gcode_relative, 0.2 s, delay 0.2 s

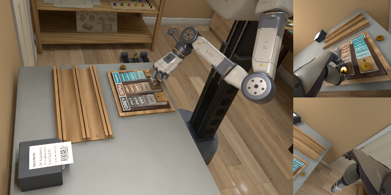R 520 -115 358, 0 0 -100, 100 0 0, 96, tips 15 -12 123, 21 106 124, 4 106 125, -13 107 122, -28 104 102. L 381 159 50, 0 0 -100, -96 -29 0, 18, tips 15 -29 124, 24 -63 125, 6 -62 125, -10 -43 56, -22 -42 51. Camera 799 936 731, -33 -67 -67, -94 29 17

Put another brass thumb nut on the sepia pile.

T2 G91 G1 X-0.2 Y-0.3 Z0.5 A0.2 B0.1 C-22.8 S3.4
